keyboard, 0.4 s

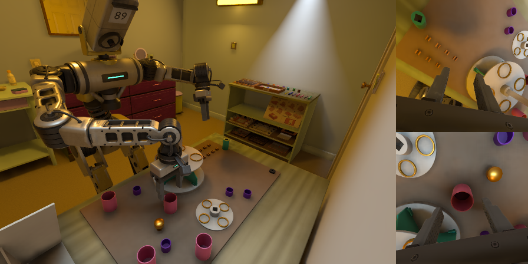R -63 450 464, 0 100 0, -66 0 -75, 66. L 56 339 811, 16 93 -32, -28 -27 -92, 42. Base. Camera 547, 3 46 89, 100 -6 0

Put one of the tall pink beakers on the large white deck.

L> d7 f7 w19 i6 e23 l14
